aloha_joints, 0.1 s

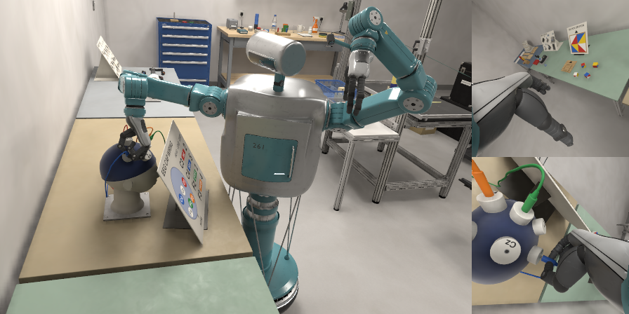R joints 0 97 29 116 98 -86 -64, 429 -451 250, 27 -56 -79, 12 83 -55, 0, tips 18 36 105, 19 57 107, 6 43 64. L joints 141 40 -65 99 96 -115 61, 429 194 512, 0 0 -100, -100 0 0, 96, tips 15 12 123, 21 -106 124, 4 -106 125. Torso joints 219. Base. Camera 1408 1 793, -89 -9 -45, -14 99 8
[2.457, 0.696, -1.141, 1.724, 1.677, -2.011, 1.059, 1.00, 0.015, 0.012, 0.123, 0.021, -0.106, 0.124, 0.004, -0.106, 0.125, -0.005, 1.694, 0.507, 2.019, 1.715, -1.499, -1.124, 0.00, 0.018, 0.036, 0.105, 0.019, 0.057, 0.107, 0.006, 0.043, 0.064, 0.219, 0.000, 0.000, 0.000]

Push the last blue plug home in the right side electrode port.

[2.458, 0.695, -1.141, 1.724, 1.678, -2.012, 1.060, 1.00, 0.015, 0.012, 0.123, 0.021, -0.106, 0.124, 0.004, -0.106, 0.125, 0.020, 1.650, 0.511, 2.038, 1.692, -1.521, -1.131, 0.00, 0.019, 0.050, 0.097, 0.022, 0.042, 0.098, 0.006, 0.044, 0.063, 0.219, 0.000, 0.000, 0.000]
